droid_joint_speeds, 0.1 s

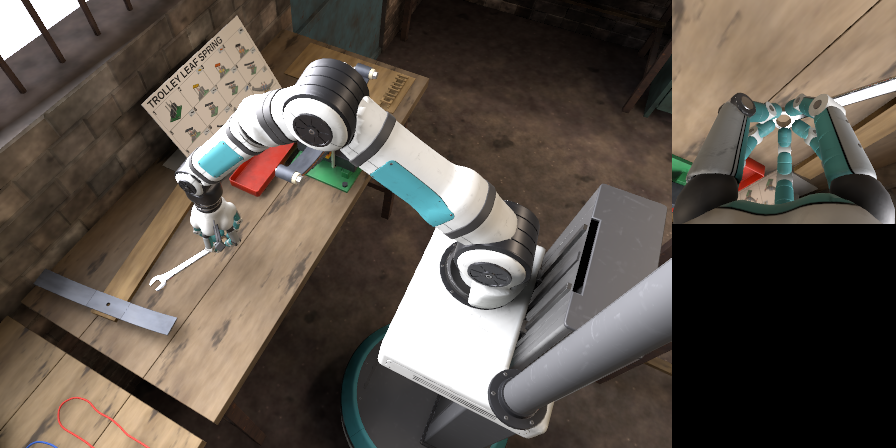R joints -6 50 90 3 40 12, 644 70 940, 0 3 -100, 99 -13 -1, 21, tips 0 -18 144, 18 -9 145, 9 17 145, -10 15 144, -18 -6 145. Torso joints 810. Base. Camera 123 447 1923, 25 -47 -85, -89 -46 0

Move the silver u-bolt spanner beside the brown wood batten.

[0.14, 0.20, -0.41, 0.02, 0.18, 0.58, 0.97, 0.000, 0.000, 0.000, 0.000, 0.000, 0.000, 0.000, 0.000, 0.000, 0.000, 0.000, 0.000, 0.000, 0.000, 0.000, 0.000, 0.000, 0.000, 0.00]
